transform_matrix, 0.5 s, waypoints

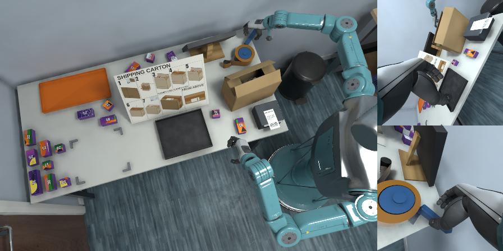R 507 -620 885, 0 0 -100, 89 -45 0, 42, tips 15 18 124, 21 75 125, 4 75 126. L 581 81 1074, 37 6 -93, -16 99 0, 48, tips 16 -15 124, 21 -78 126, 4 -78 125. Base. Camera 719 339 2226, 5 -29 -96, -99 -12 -1
right matrix: 0.453 0.891 0.001 0.507 0.891 -0.453 0.000 -0.620 0.000 0.001 -1.000 0.885; gripper: 0.042; thumb: 0.015 0.018 0.124; index: 0.021 0.075 0.125; middle: 0.004 0.075 0.126
left matrix: -0.917 -0.157 0.367 0.581 -0.146 0.988 0.059 0.081 -0.371 0.001 -0.929 1.074; gripper: 0.048; thumb: 0.016 -0.015 0.124; index: 0.021 -0.078 0.126; middle: 0.004 -0.078 0.125
base: 0.000 0.000 0.000

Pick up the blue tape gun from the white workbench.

right matrix: 0.452 0.892 -0.002 0.511 0.892 -0.452 -0.001 -0.623 -0.001 -0.001 -1.000 0.818; thumb: 0.016 0.018 0.125
left matrix: -0.917 -0.157 0.366 0.581 -0.146 0.988 0.059 0.081 -0.371 0.001 -0.929 1.073; thumb: 0.015 -0.014 0.124; middle: 0.004 -0.079 0.125
